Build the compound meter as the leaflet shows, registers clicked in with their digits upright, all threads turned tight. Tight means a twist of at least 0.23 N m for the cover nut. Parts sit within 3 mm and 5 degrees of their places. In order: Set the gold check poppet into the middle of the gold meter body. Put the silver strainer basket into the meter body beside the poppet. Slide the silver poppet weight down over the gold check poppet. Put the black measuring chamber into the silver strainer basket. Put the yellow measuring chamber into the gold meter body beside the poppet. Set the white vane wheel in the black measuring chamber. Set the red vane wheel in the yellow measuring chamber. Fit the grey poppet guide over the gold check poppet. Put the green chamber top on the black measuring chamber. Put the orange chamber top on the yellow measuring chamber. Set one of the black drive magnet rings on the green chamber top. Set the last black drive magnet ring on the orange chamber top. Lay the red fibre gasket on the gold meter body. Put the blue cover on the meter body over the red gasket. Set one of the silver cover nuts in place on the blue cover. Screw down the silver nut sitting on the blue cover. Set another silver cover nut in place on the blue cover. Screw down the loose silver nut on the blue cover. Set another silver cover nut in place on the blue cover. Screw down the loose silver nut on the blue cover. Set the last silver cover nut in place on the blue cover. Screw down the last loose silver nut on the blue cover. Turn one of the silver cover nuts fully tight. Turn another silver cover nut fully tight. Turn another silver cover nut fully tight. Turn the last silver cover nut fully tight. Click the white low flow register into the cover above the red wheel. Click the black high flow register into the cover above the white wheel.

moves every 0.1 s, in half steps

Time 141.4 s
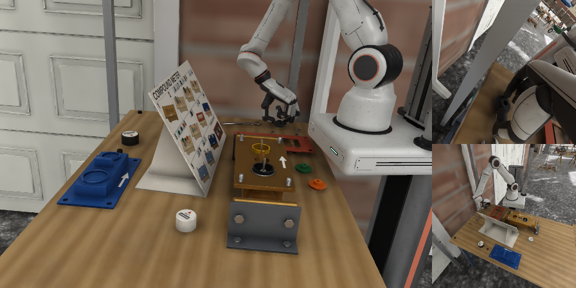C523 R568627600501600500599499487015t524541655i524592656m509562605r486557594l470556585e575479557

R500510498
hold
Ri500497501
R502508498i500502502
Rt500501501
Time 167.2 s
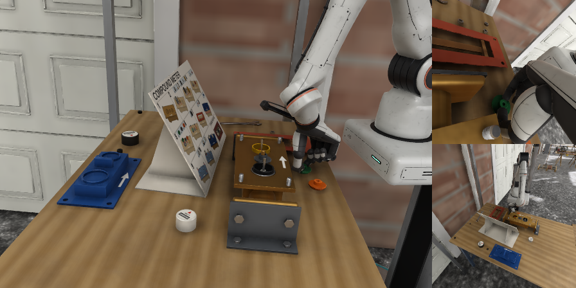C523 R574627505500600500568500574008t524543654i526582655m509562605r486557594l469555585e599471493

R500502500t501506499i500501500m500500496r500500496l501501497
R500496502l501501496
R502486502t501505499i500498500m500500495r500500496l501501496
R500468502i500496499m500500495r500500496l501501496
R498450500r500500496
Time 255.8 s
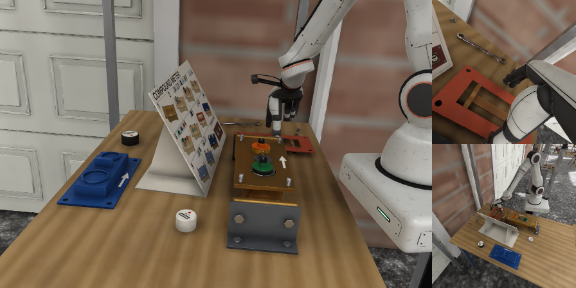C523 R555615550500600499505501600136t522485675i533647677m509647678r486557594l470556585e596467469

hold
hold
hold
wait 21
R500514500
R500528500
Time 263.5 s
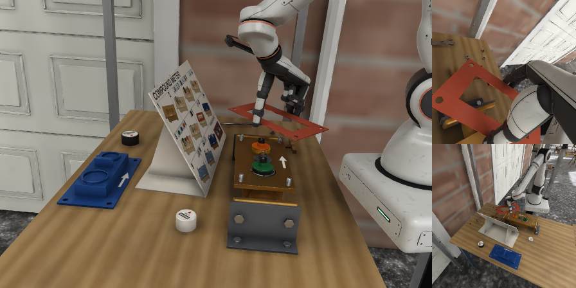C523 R547587507499600501580500560133t522490676i533644678m509644678r486560580l469559573e601461449

R489494430498536500500
R487496430498536500500
R487498428496536500500
R487498424496538500500
R489498422498538500500
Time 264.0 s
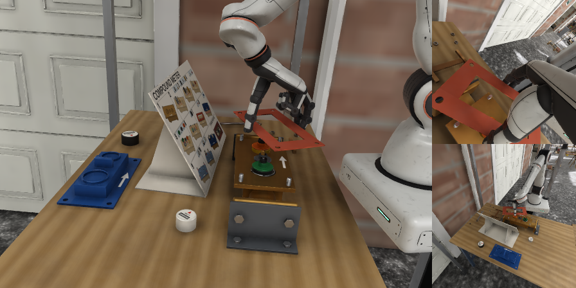C523 R544586487500600501596500529133t522490676i533644678m509644678r486560580l469559573e595463448

R487500418498536500500
R487502412498536500500
R485500410498534500500
R487502416496528500500
R491508432496522502500
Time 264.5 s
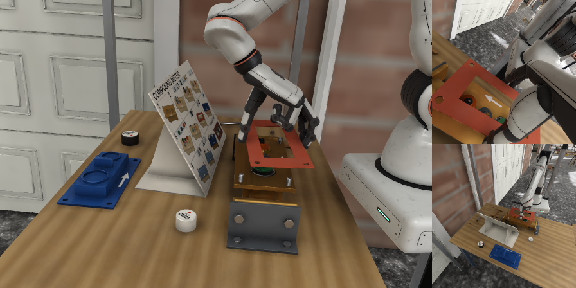C523 R540587464500600501600500499133t522490676i533644678m509644678r486560580l469559573e590464446

R493514454498516502500
R496514472498510500500
hold
R502500498
hold
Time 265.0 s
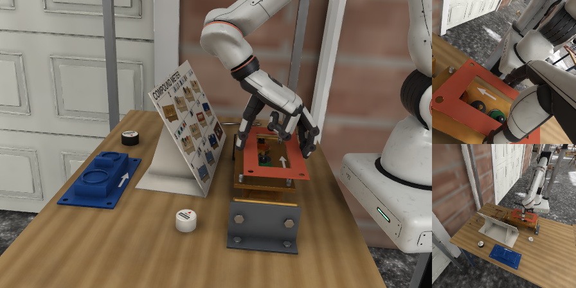C523 R539589458500600500600500493133t522490676i533644678m509644678r486560580l469559573e588465445

hold
hold
hold
R502500502
hold
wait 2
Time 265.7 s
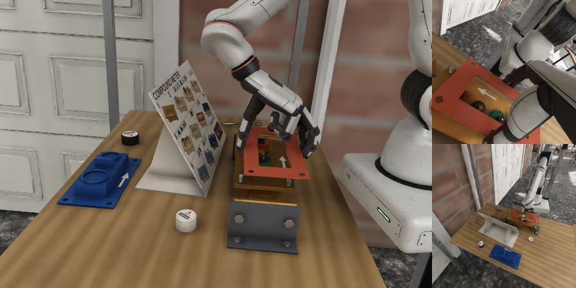C523 R539589459500600500600500493133t522490676i533644678m509644678r486560580l469559573e588465445

R498502510
R492506520500500502500
R488510530498500502500
R489512534
R488516532500500502500
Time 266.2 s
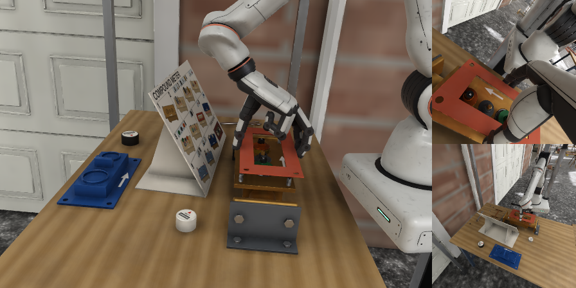C523 R537591463500600499600500493133t522490676i533644678m509644678r486560580l469559573e585466447

R492516524
R496514514500498502500
R498510506
hold
Rt502516502m499494500r500501499
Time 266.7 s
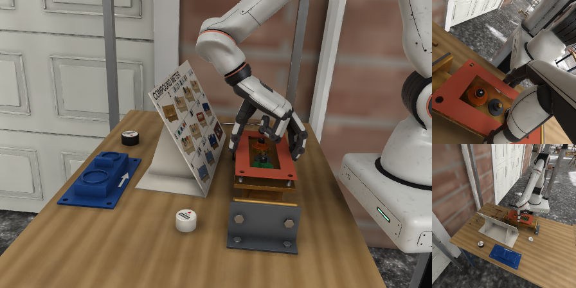C523 R535595468499600499600501493133t522490676i533644678m509644678r486560580l469559573e582467449

hold
R502498502
hold
hold
R502500500t499516503i500490502
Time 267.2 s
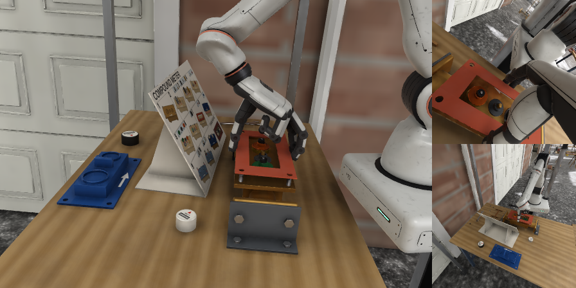C523 R535595468498600499600502494133t523490676i533644677m508644678r486561579l469559572e582467449

R502504500
R502508500
R502508500
R502508500
R502508500
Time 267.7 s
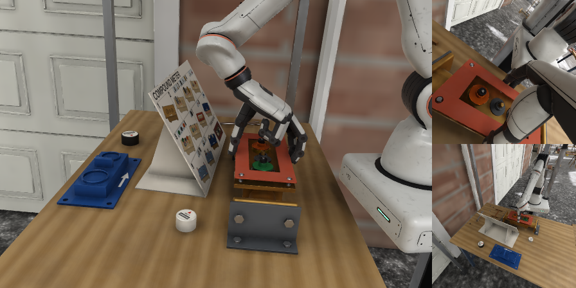C523 R535597468498600499600501494133t522489676i534644678m508644678r486561579l469559572e581468449

R502508500
R502508500
R502508500
R502508500
R500508500
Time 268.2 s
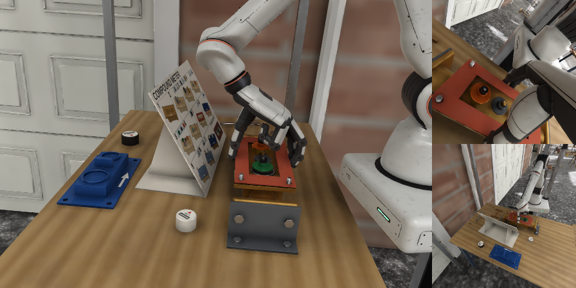C523 R535601468499600499600501493133t522489676i534644678m508644678r486561579l469559572e580469449

R500508500
R502506500
hold
R502502500
hold
Ri499491502m501494501
R502498500
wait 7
Rt500511502i500494502m500496501
Rt500503500i500498500m500499500
Rt500499500i500501500m500501500
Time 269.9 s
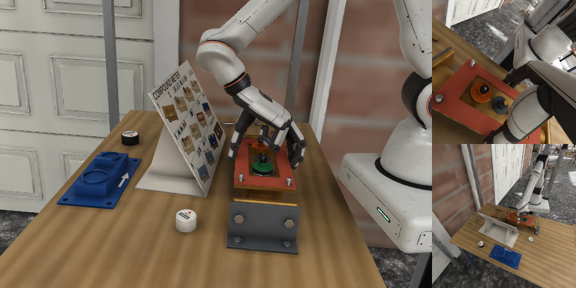C523 R535601468498600499600502493134t522490676i534644678m509644678r486561579l469559572e579469449

Rt500499500i500501500m500501500
Rt500499500i500502500m500502500
Rt500498500i500502500m500503500r501500500l499500500
Rt500496500i500503500m500503500
Rr500500501l500500501
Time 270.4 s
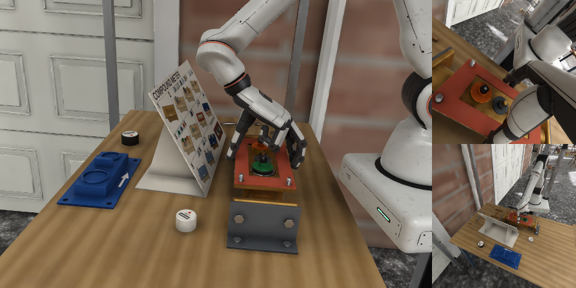C523 R535601468498600499600502494136t522484675i534649677m509648678r487561580l468559572e579469449

Rt500499500m500499500r499496504l501500504
Rt500502501i500499500m500499500r499497509l502498507
R500494500r499500506l501498504
R500478500r500500505l500499502
R500460500i500504499r500500503l500500502
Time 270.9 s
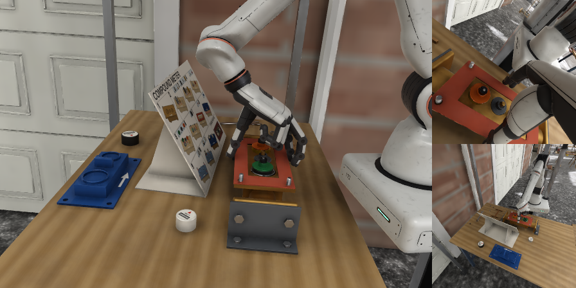C523 R535598468498600499600502494136t522485676i533643679m509648678r486558588l469557578e580468449

R500450494
R500450488502502498500r500500503l501500502
R500466480i500502499r500500503l500500502
R500486476r500500503l500500502
R500496484500500498500l500500502
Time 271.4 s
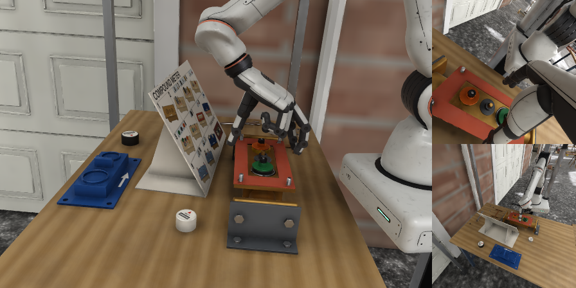C523 R535589464499600500600501493136t522485676i533643679m509648678r486558593l469557582e585466447

hold
Rr500500501l501499501
Rl501499501
R500492500500498500500t499506501i501501499m500497500l501499502
R498470496500496500500t499512501i501496499m500491500
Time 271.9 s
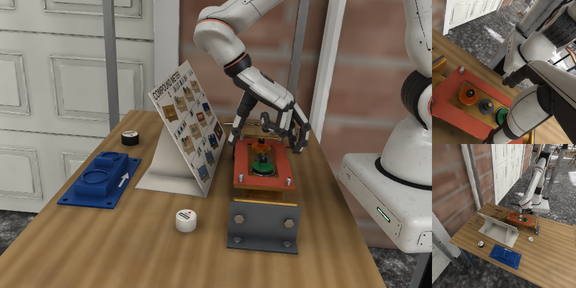C523 R534589464500600500600500493136t522487676i533641679m509647678r486557594l470556584e585466447

R492446490500492500500t500514501i501494499m500488500
R478428472500486500500t500512500m500488500
R459426455500482500500t500511500i500493499m500488500
R443442435502480498500t500511500i500490500m500488500
R433464425502478498500t500512500i500489500m500488500
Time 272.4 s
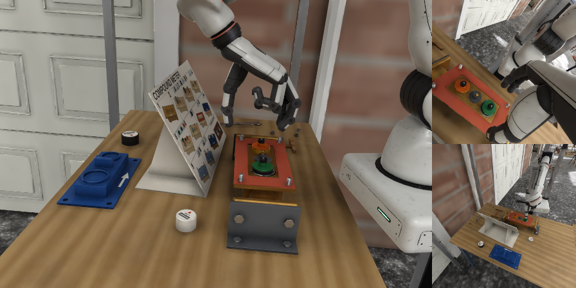C523 R524571452500600500600500509097t522509677i534628678m509626678r486558594l470556585e587465443

R427482419500474500500t500511500i500489500m500488500
R427492419498472502500t500509500i500489500m500488500
R425498421498472502500t500509500i500489500m500488500
R419500423500470502500t500509500i500489500m500488500
R415500429500470502500t500509500i500488500m500488500
